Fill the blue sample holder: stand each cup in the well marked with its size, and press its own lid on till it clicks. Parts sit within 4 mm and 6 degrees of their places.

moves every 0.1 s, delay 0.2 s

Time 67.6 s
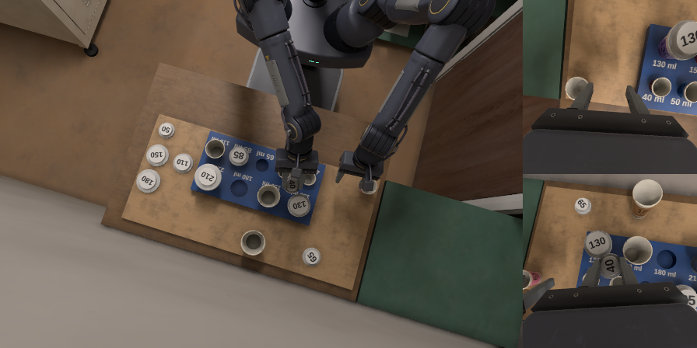C581 R524750281496585447400500506035e499664377 L568760283492594467403499522060e598655358

R514515508500499500500 L519500497
R506511504 L511500499500499499500
R501505502
L501499501
R499500501
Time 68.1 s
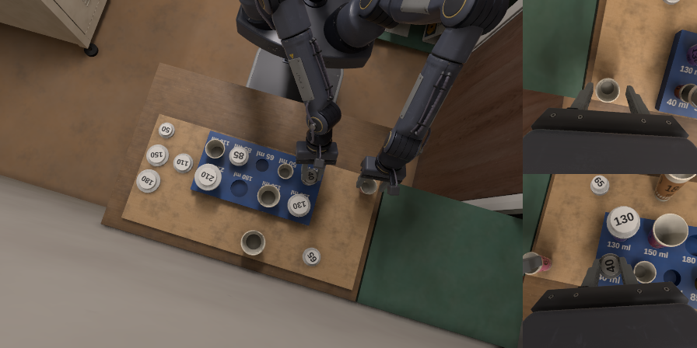C581 R536758287497585447400499504035e509665377 L582761280494594466402500517060e604656358

hold
hold
hold
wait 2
L498499502
hold
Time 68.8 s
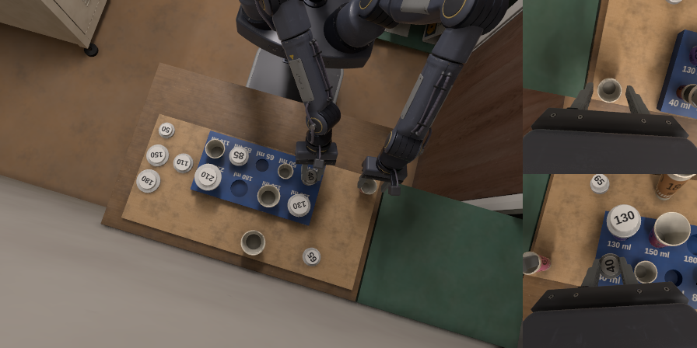C581 R536759287497585447400499504035e509666377 L582761280494594466401500517060e604656358

L499499501
R499499501
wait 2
L500501502
R499499502500500499500 L501503503500499500497
L501510503
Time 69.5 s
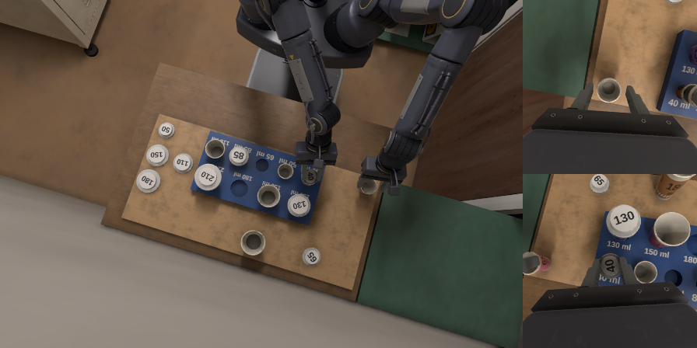C581 R536759287497585447400499504035e509666377 L582761280494594466401500517060e603656358

R499500501 L499515502
R499507501 L499515501
R499513501 L500511501500500500497
R499512501 L500505502
R499509501499500500505 L500501502500500500497
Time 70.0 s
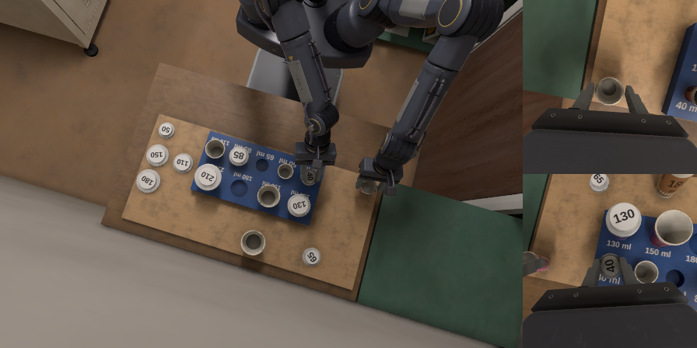C581 R536761287498585447400500504035e509666377 L582768281494594466401500516054e602658355

R499510502 L499499501
R499514502 L499499501500500500497
R499519503
R499524503
R498523503 L499500499500500500497
